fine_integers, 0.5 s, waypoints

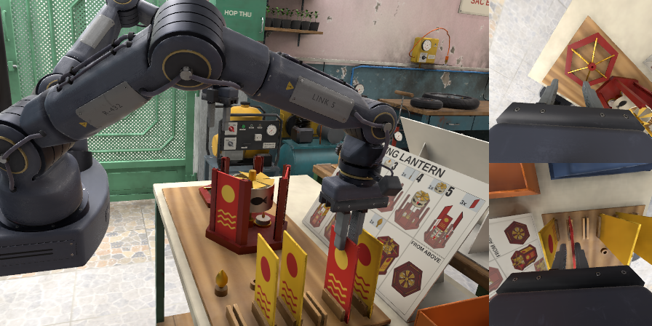R 580 -394 917, 0 1 -100, -100 0 0, 16. L 510 219 992, 0 0 -100, 54 -84 -1, 48. Base. Camera 181 -894 1251, 34 89 -31, 94 -34 7
58023,-39392,91682,-22208,22185,109,1565,50977,21902,99218,-30097,-8851,48,4765,0,0,0

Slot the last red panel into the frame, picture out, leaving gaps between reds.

58003,-39427,92497,-22202,22188,110,0,50987,21897,99216,-30107,-8854,51,4765,19,2,2
